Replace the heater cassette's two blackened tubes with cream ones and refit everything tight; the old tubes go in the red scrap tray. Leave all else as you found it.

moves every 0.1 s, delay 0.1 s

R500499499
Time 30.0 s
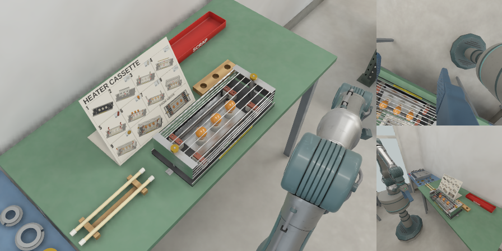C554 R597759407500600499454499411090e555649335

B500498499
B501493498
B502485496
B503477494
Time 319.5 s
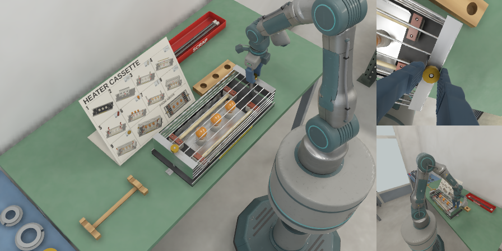C554 R564806530507599510562488578028e597675467

R500499499499502500500
hold
R500499499
R500499499500500500510
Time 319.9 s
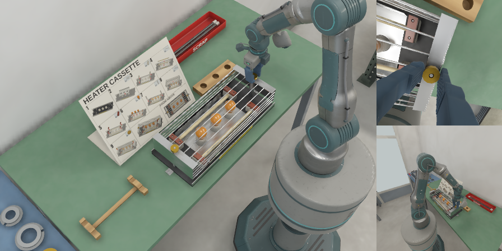C554 R564806530508599509565488575028e597675468

R501499500
R501498500500499500500
R499498502501481500500
R496497504501457500500
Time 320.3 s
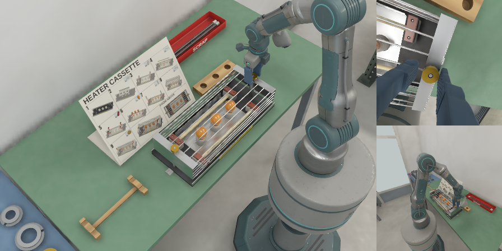C554 R564805530508599509563488577038e597675468

R493497504500443500500
R491498502500440500500
R490499499500440500500
R491499497501440500500
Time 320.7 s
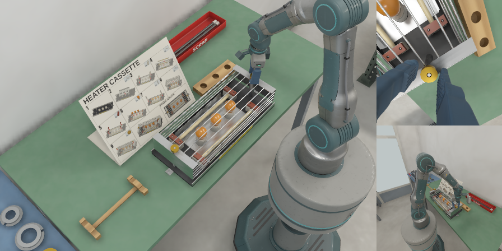C554 R561805532498599511480489597038e598674467

R492498495501440501500
R493498493500440501500
R494499491500439500500
R495499490500438500500
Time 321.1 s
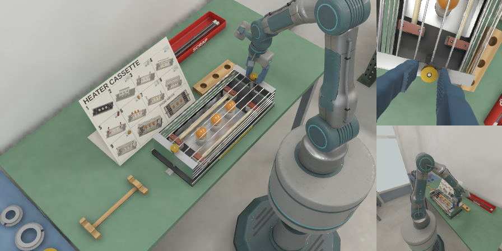C554 R558805530491599507420488559038e599674467

R498499489500438500500
R500499488500438500500
R502499488500437500500
R504499489499437500500
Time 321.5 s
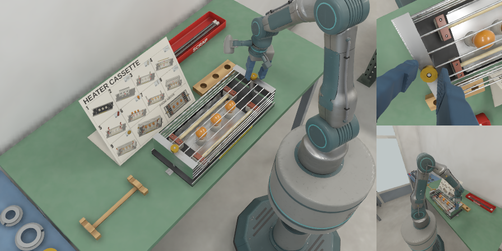C554 R557805525489599496407489465038e598675468

R507499491499437500500
R509499492500437500500
R510499494500437500500
R510499496500438499500
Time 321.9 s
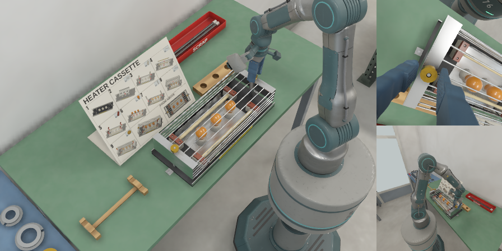C554 R560805522496599489469488406038e598675470

R511499499500438499500
R511499501500437499500
R511499503500437499500
R509499505500438499500
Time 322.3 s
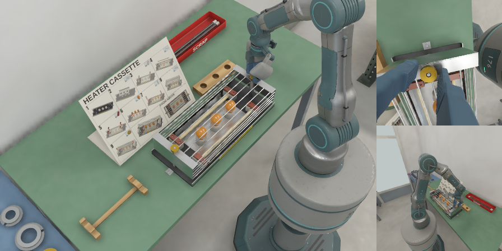C554 R564805523506599490553488416038e597675470

R507499507500438499500
R505499508500438499500
R503500509501437499500
R501500509501437500500
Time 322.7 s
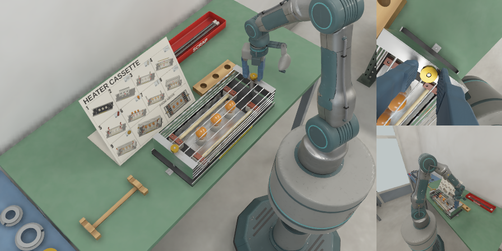C554 R566805527512599498599488488038e596675470

R498500506501451500481
R496500502500475500500
R497500498500506500500
R499500495500536500500
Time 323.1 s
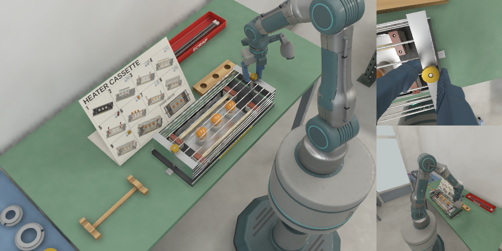C554 R565806528512599503595488527028e596675469

R499500492501556500500
R498500492500564500500
R497500492500565501500
R495500493500564501500
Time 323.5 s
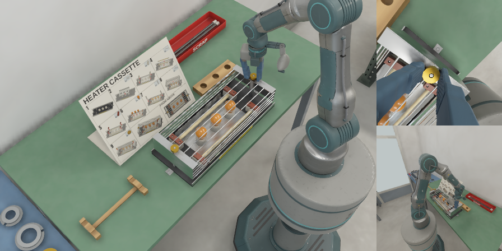C554 R565806525511599495590487459028e595676471

R494500495500564501500
R494500496500564501500
R493500498500564501500
R493500499500564501500
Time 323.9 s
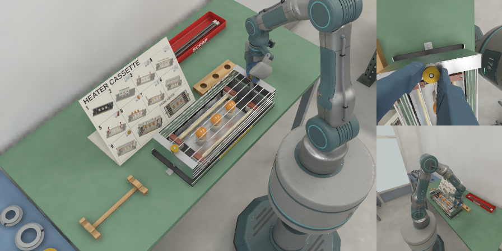C554 R562806523503599488526488404028e596676472

R493500501500564501500
R494500502500564501500
R495500504500564500500
R496500505500564500500
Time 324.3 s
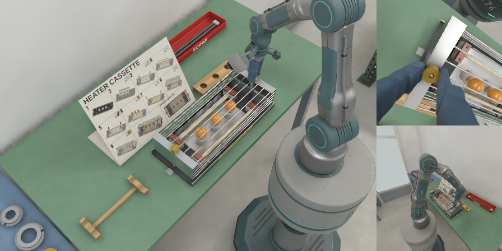C554 R559806524493599490442488419028e597676471

R498499506500564501500
R499499506500564501500
R501499506500564501500
R503499506500563501500
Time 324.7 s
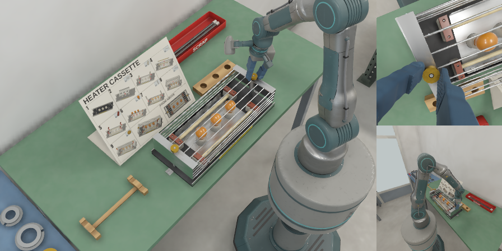C554 R558806528488599500401488505028e599675468

R504499505500562501500
R505499504500561501500
R506499503500560501500
R507499502500559500500
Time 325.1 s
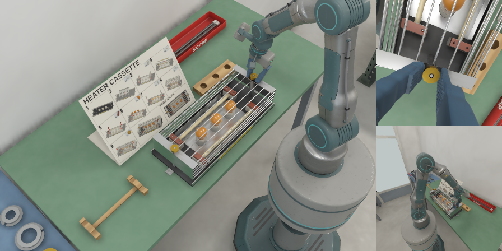C554 R559806530492599508430488571028e599674467

R507499500500559500500
R507500499500560500500
R507500498500561500500
R507500496500562500500
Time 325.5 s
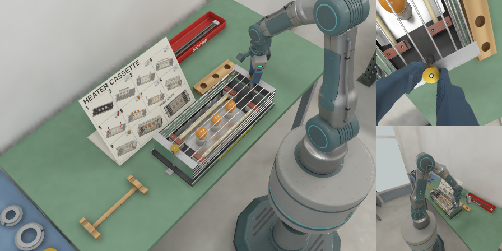C554 R562806531501599512504488599028e598674467

R507499495500559500500
R504499496500539501500
R502499498500517501500
hold
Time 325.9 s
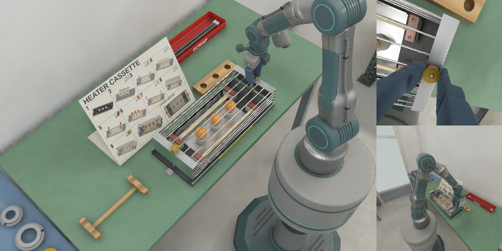C554 R564806530507599509564488576028e597675468

R500499499
hold
R500499499499500500510
R501499500
R499498502500487500500
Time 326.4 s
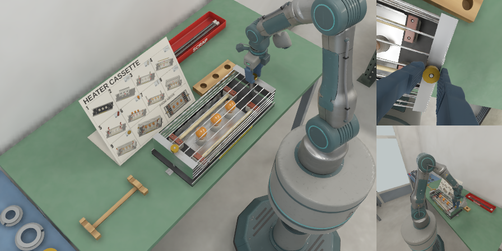C554 R564806530508599509565489575034e597675468

R497497504501464500500
R494497504501446500500
R492498502501440500500
R490498500501440500500
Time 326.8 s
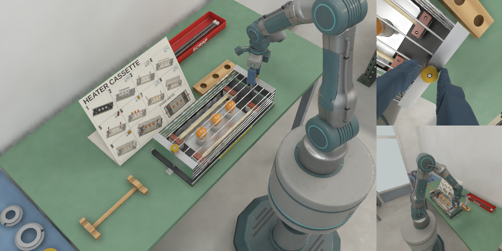C554 R562805532502599511518488598038e598674467

R490498497501440500500
R491499495500440500500
R493499493500440500500
R494499492500440500500
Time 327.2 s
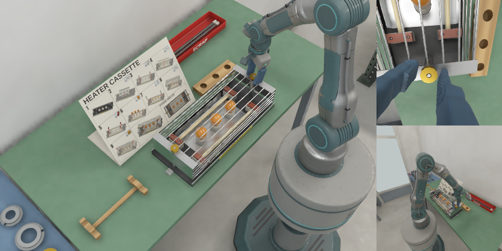C554 R559805531494599510447488584038e598674467

R495498490500439500500
R497499489500438500500
R500499489500437500500
R502499489500437500500
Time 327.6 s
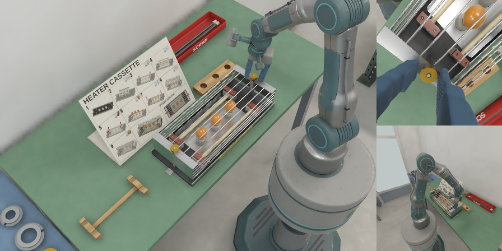C554 R557805527489599501401489504038e599675468

R504499489499437500500
R506499490499437500500
R508499492499437500500
R509499493500437500500
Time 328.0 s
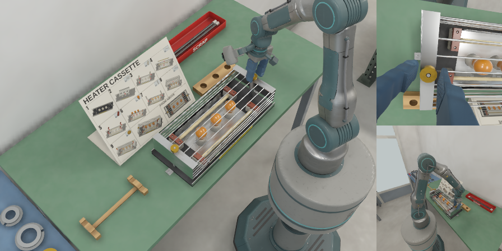C554 R558805523492599491434488425038e598675470

R510499495500438500500
R511499498500438499500
R511499500500437499500
R510499502500437499500
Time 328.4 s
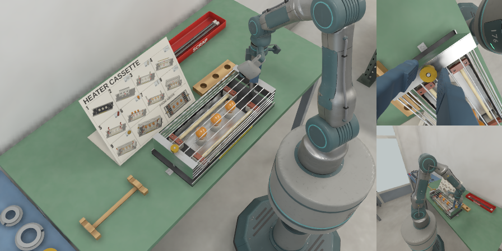C554 R562805522500599488505488401038e597675470

R510499504500438499500
R508499507500438499500
R506499508500437499500
R504499509501437499500
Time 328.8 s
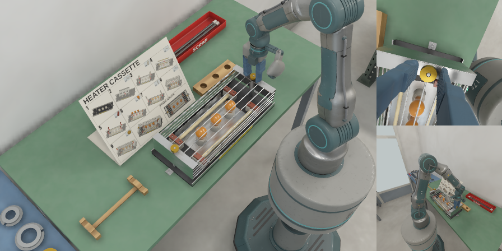C554 R566805524509599493580488441038e596676470

R501500509501438500500
R499501508501445500481
R497501504501467500500
R497500499500495500500
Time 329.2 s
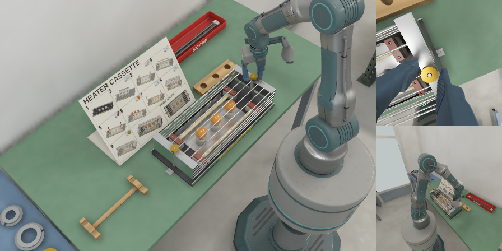C554 R566806528511599503595488529031e596675469

R499499495500528500500
R500499492500552500500
R498499491500563500500
R497499491500564500500
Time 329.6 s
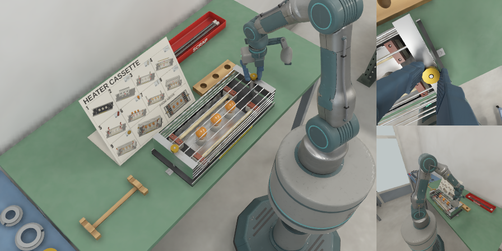C554 R565806527512599499599488497028e595676470

R495499492500563500500
R494499493500563501500
R493499495500563501500
R493499497500563501500
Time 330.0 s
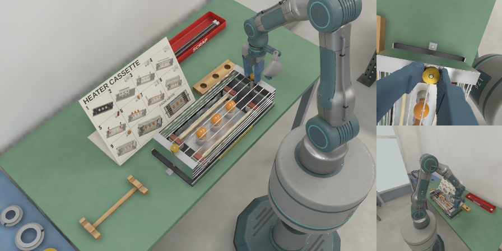C554 R564806524507599490551488415028e595676472

R492499498500563501500
R492499500500563501500
R493499502500563501500
R494499503500563501500
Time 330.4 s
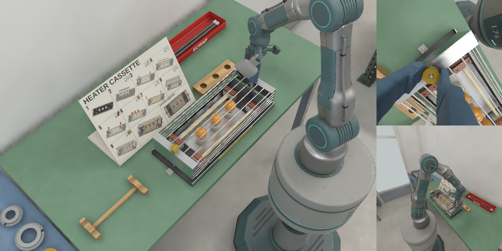C554 R561806523498599488476488404028e596676472

R495499505500563501500
R497499506500562501500
R498499506501562501500
R500499507501562501500
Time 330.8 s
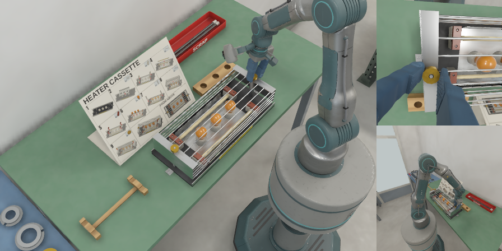C554 R558806526490599494410488457028e598675470

R502499506500561501500
R503499506500560501500
R505499505500559501500
R506499504501558500500
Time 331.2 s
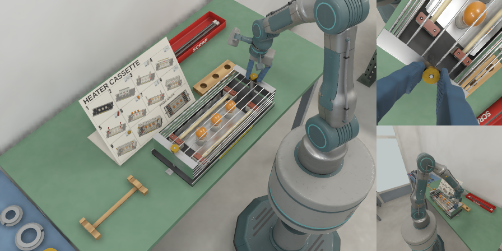C554 R558806529490599505414489550028e599674468

R506499502501557500500
R507499501501557500500
R507499500500558501500
R508499498500559500500
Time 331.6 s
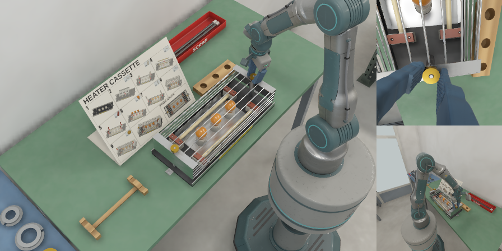C554 R560806531496599511467488594028e598674467

R508499497500560500500
R507499495500561500500
R506499495499546500500
R503499497499523500500
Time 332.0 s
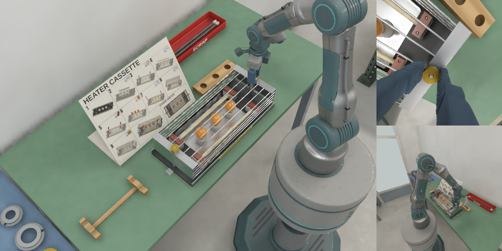C554 R564806530506599510557488581028e597675468

R501499498
hold
hold
R501498499500500500510
R501498500500496500500
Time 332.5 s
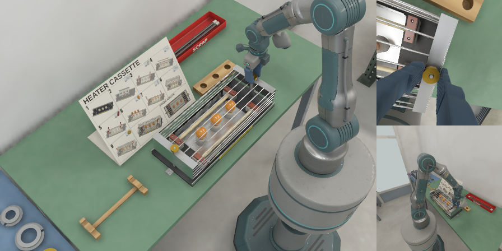C554 R564806530508599509565488575028e596675468

R498497503501475500500
R495496505501452499500
R492497504501440499500
R491499501500439500500
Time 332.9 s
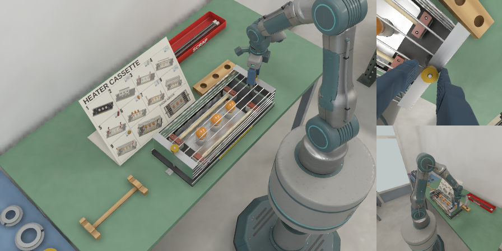C554 R562806532503599512517488598038e597674467

R491499499500440500500
R491499496500440500500
R491498494501439500500
R493499492500439501500
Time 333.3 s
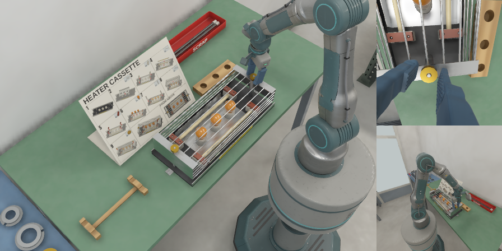C554 R558806531493599509437488577038e598674467

R495499491500439501500
R497499490500439500500
R498499489500439500500
R500499488500438500500
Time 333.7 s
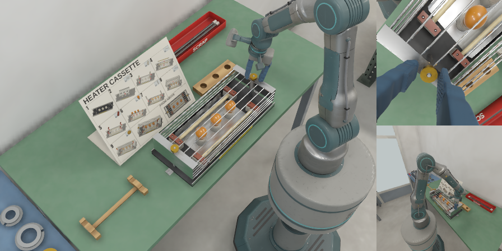C554 R557806528489599502402488513038e599674468

R503500489500437500500
R506500490500436500481
R507501494499452500500
R506501499499476500500
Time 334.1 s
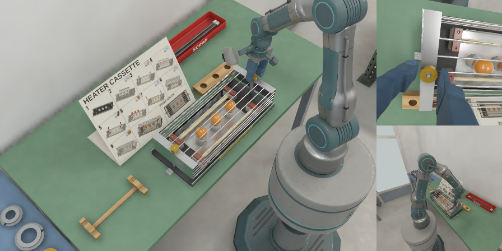C554 R558806524491599492431488429038e598675470

R503500502500508500500
R498499504500535500500
R497499505500553500500
R498499506500558500500
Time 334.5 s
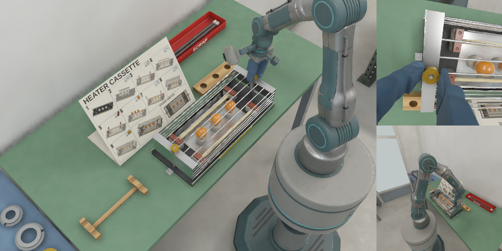C554 R558806525489599493415487449028e598675471

R500499507500558500500
R502499507500557500500
R503499506500557500500
R505499505501557500500
